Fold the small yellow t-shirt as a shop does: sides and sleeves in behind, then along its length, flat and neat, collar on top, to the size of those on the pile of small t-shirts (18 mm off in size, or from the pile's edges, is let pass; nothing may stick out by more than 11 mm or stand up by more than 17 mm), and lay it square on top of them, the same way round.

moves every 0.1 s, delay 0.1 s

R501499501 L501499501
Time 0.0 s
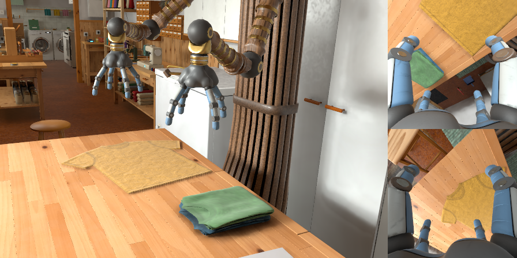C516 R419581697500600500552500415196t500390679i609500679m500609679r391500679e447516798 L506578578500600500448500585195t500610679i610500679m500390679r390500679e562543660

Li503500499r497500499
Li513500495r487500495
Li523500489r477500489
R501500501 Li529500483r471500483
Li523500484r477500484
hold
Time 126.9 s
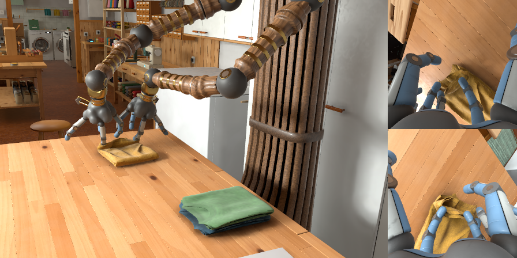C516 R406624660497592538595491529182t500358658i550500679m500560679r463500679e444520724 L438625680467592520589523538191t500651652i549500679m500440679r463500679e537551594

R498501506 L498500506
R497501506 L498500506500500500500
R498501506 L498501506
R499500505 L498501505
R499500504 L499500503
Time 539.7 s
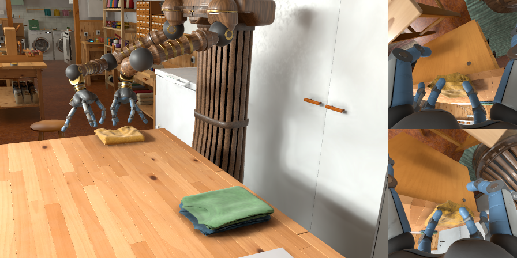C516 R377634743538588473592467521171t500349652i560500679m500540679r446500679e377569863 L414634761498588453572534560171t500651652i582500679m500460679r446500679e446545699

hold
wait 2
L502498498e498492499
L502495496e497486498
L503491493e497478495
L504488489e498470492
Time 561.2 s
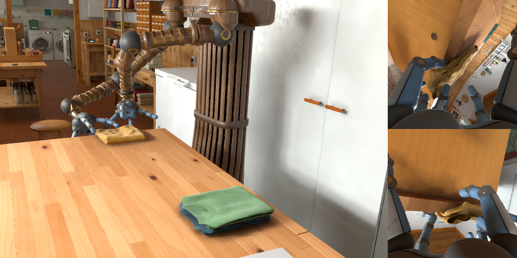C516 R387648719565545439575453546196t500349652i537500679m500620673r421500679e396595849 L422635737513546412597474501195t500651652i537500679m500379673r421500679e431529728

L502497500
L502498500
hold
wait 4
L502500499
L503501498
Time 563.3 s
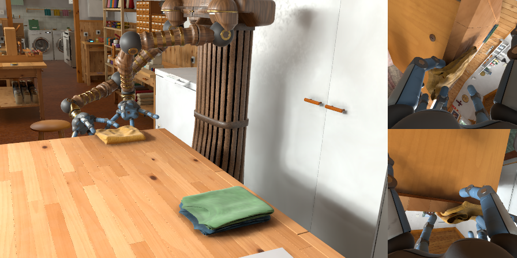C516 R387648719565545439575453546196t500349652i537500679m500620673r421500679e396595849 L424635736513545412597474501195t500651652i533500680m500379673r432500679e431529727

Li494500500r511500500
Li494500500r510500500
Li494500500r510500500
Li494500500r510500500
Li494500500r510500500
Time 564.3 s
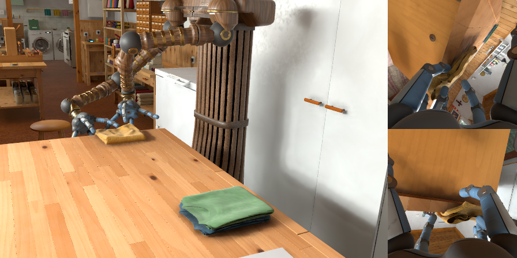C516 R387648719565545439575453546196t500349652i537500679m500620673r421500679e396595849 L424635736513545412597474501195t500651652i516500679m500379673r453500679e431529727

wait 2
L502500499
L502501499
L502502498
L502502498
L502502498
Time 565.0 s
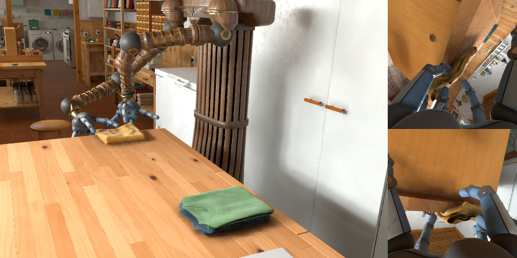C516 R387648719565545439575453546196t500349652i537500679m500620673r421500679e396595849 L424636736513545412597474501195t500651652i515500679m500379673r453500679e432530726

L503503498
L503502498
L502501499
hold
Li500501500
hold
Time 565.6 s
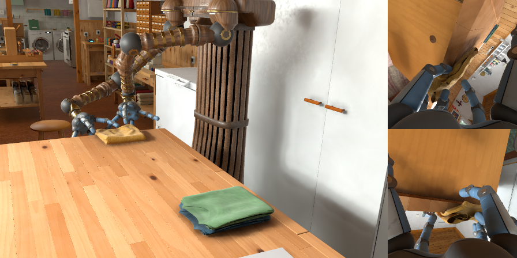C516 R387648719565545439575453546196t500349652i537500679m500620673r421500679e396595849 L425637735513545412597474501195t500651652i515500679m500379673r453500679e432530726

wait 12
Lr496500500
Lr486500502
Lr486500502
Lr486500502
Lr486500501
Lr485500501
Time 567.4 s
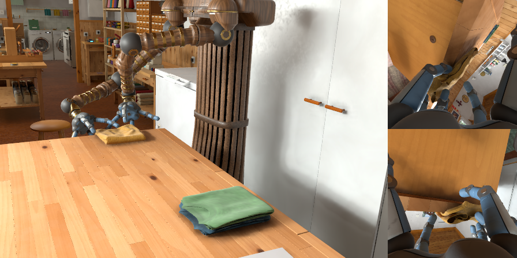C516 R387648719565545439575453546196t500349652i537500679m500620673r421500679e396595849 L425637735513545412597474501195t500651652i515500679m500379673r437500682e432530726

Lr485500500
Lr485500499
Lr485500499
Lr485500498
Lr485500498
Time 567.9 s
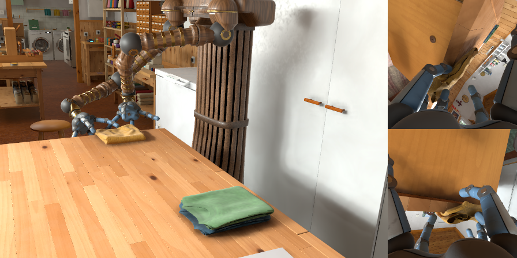C516 R387648719565545439575453546196t500349652i537500679m500620673r421500679e396595849 L425637735513545412597474501195t500651652i515500679m500379673r412500681e432530726

Lr488500498
hold
hold
Ri504500500
Ri506500499
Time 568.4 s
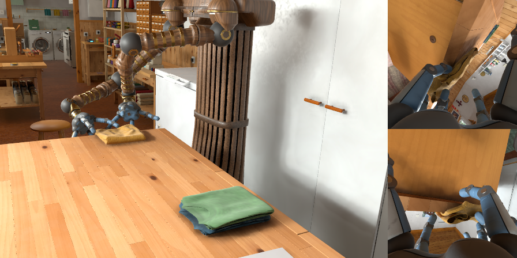C516 R387648719565545439575453546196t500349652i539500679m500620673r421500679e396595849 L425637735513545412597474501195t500651652i515500679m500379673r400500679e432530726

Ri507500499
Ri508500500
Ri509500500
Ri510500501
Ri508500500
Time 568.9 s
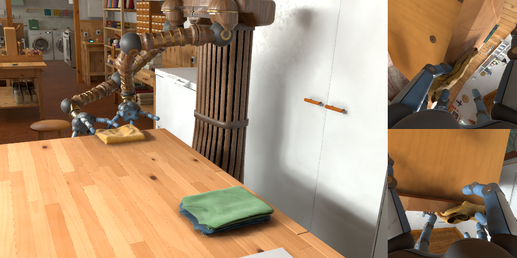C516 R387648719565545439575453546196t500349652i551500679m500620673r421500679e396595849 L425637735513545412597474501195t500651652i515500679m500379673r400500679e432530726

hold
hold
Ri501500500
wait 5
R502498500
R502496500
R502492501
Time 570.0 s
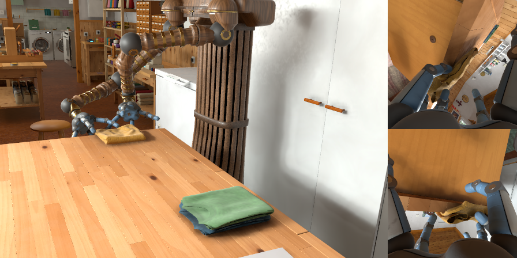C516 R387648719565545439575453546196t500349652i555500679m500620673r421500679e396595849 L425637735513545412597474501195t500651652i515500679m500379673r400500679e432530726

R502489501
R503489501500501500500
R503490502
R504493502
R505497502
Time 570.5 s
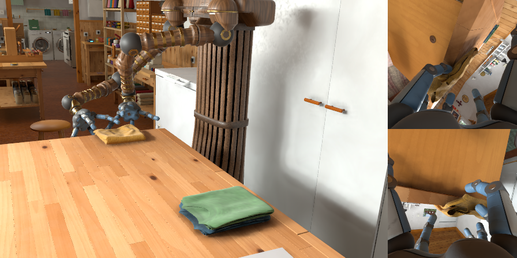C516 R388643720565545438576453545196t500349652i555500679m500620673r421500679e396595852 L425637735513545412597474501195t500651652i515500679m500379673r400500679e432530726

R507499503
R509499504
R510499504e501501505 Li500499500
R511500505
R510501505
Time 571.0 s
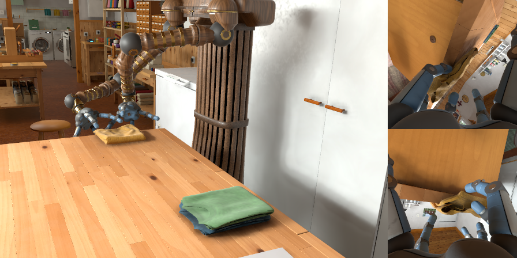C516 R392642722564545438576453545196t500349652i555500679m500620673r421500679e398597857 L425637735513545412597474501195t500651652i515500679m500379673r400500679e432530726

R509501503
R505501502
R503502501 Li500501500
R502505501
R502507500
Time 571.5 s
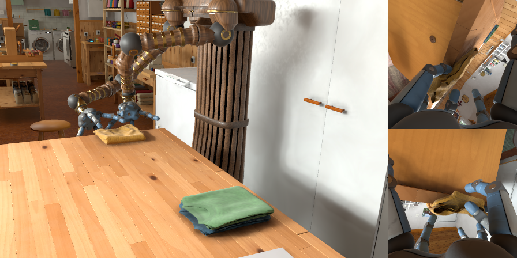C516 R394644724565544438576453545196t500349652i555500679m500620673r421500679e399598858 L425637735513545412597474501195t500651652i515500679m500379673r400500679e432530726

R502508500
R502508500501500500500
R501506500
R501504500
R502502499
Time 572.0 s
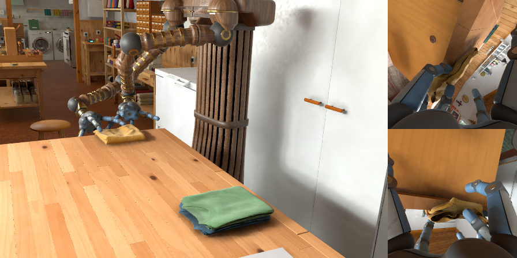C516 R395648724565545438576452545196t500349652i555500679m500620673r421500679e400599857 L425637735513545412597474501195t500651652i515500679m500379673r400500679e432530726

R503500497
R503500496
R504500495
R504499495
R504499495
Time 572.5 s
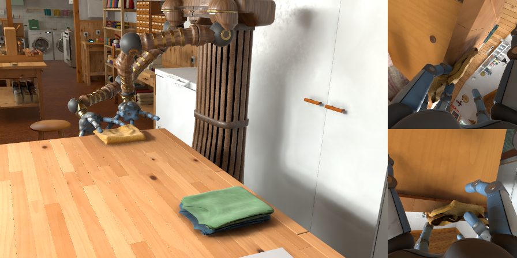C516 R396648722565545438576452545196t500349652i555500679m500620673r421500679e400599855 L425637735513545412597474501195t500651652i515500679m500379673r400500679e432530726

R503500495e497497495
R503500495e497497495
R503499495e499498495
R504499496e499498494
R504500496
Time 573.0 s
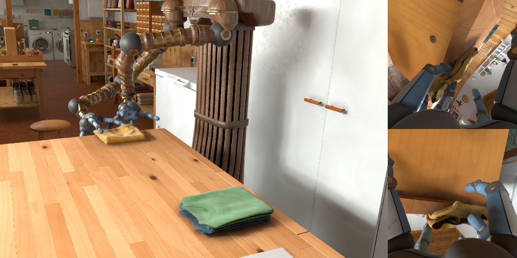C516 R397648719565545438576452545196t500349652i555500679m500620673r421500679e400599853 L425637735513545412597474501195t500651652i515500679m500379673r400500679e432530726

R503500496
hold
R502499499
Li500499500
hold
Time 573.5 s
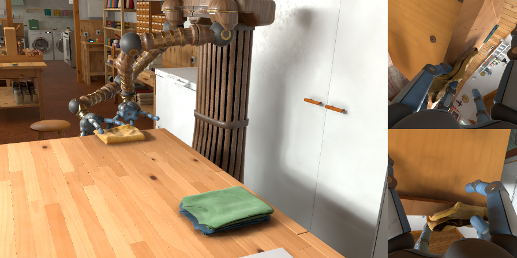C516 R398648718565545438576452545196t500349652i555500679m500620673r421500679e400599853 L425637735513545412597474501195t500651652i515499679m500379673r400500679e432530726

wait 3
R502499500501501499500 Li500501500
R503499501502502498500
R504499501503502497500
R505499501504503496500
R505499501504503496500
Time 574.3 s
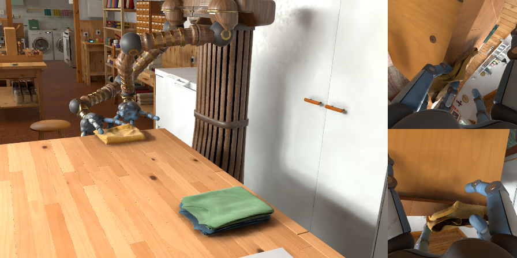C516 R398648718565544438575448541196t500349652i555500679m500620673r421500679e400599854 L425637735513545412597474501195t500651652i515500679m500379673r400500679e432530726

R504499501504502497500
R503499500503502498500
R502500499502501498500
R503500498
R503499497
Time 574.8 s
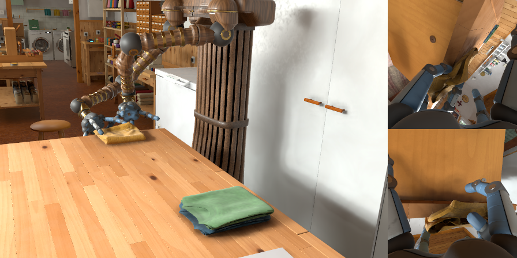C516 R399648719565544438573442535196t500349652i555500679m500620673r421500679e401599854 L425637735513545412597474501195t500651652i515500679m500379673r400500679e432530726

R504499496
R504500495
R504500494
R504500494
R503499495
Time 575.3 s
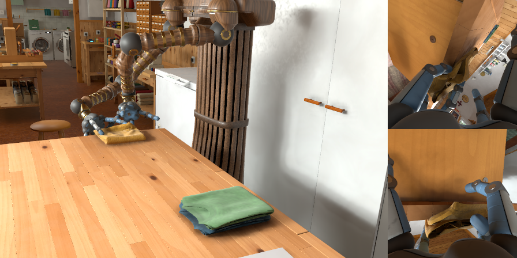C516 R401648716565544438573442536196t500349652i555500679m500620673r421500679e401599852 L425637735513545412597474501195t500651652i515500679m500379673r400500679e432530726

R503499496 Li500499500
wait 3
Li500501500
hold
R501499499
R501498499e496496498
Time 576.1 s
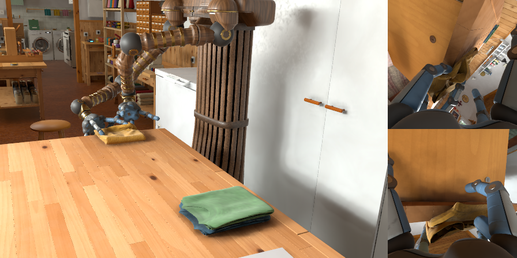C516 R401648715565544438573442536196t500349652i555500679m500620673r421500679e401599851 L425637735513545412597474501195t500651652i515500679m500379673r400500679e432530726

R500496499
R498494500
R497495501
R496496501
R495496501500500501500
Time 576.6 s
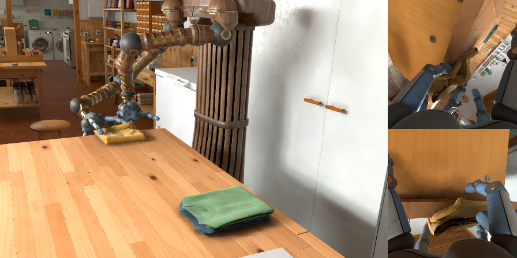C516 R400646715565544438573442535196t500349652i555500679m500620673r421500679e399598851 L425637735513545412597474501195t500651652i515500679m500379673r400500679e432530726

R494497501499500501500
R492498502499500501500
R491499503499501501500
R491499503499501502500
R492499503499500502500
